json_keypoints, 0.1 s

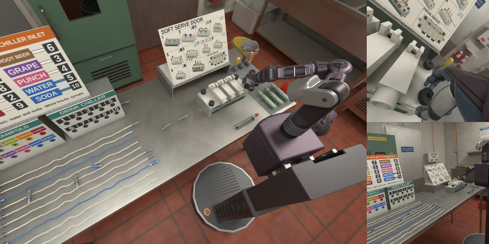R 473 -168 923, 0 1 -100, 100 0 0, 41, tips 11 12 104, 21 66 105, 5 66 105, -8 34 53, -18 33 48. Base. Camera -108 435 1703, 48 -18 -86, -29 -96 4
{"arm": {"points": [473.4, -169.4, 1042.7, 442.4, -168.2, 922.9, 503.4, -168.4, 922.6], "thumb": [11.4, 12.4, 104.3], "index": [20.7, 65.8, 104.8], "middle": [5.0, 66.2, 105.2], "ring": [-8.1, 33.8, 53.1], "little": [-18.1, 32.8, 47.6]}, "base": [0.0, 0.0, 0.000]}

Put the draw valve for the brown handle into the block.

{"arm": {"points": [473.4, -169.7, 1053.8, 443.1, -168.6, 933.9, 502.5, -168.5, 933.6], "thumb": [12.4, 13.9, 104.2], "index": [19.7, 64.9, 104.8], "middle": [5.2, 65.4, 105.1], "ring": [-8.1, 33.8, 54.6], "little": [-17.3, 32.3, 48.8]}, "base": [0.0, 0.1, 0.000]}
